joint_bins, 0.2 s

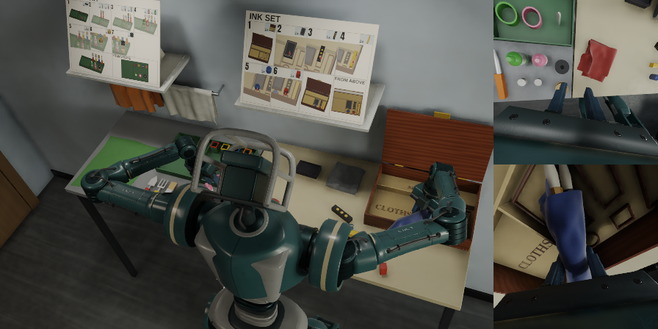R joints 84 54 -109 69 110 -81 41, 461 -387 47, -28 17 -95, -51 -86 -1, 38. L joints 54 94 -56 136 94 -73 32, 317 307 180, 14 -22 -97, -18 -97 19, 33. Torso joints 430. Base. Camera -568 -419 1512, 56 36 -75, 39 -91 -15

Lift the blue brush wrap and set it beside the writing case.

128 128 128 128 128 128 128 80 128 128 128 128 128 128 128 77 128 128 128 128
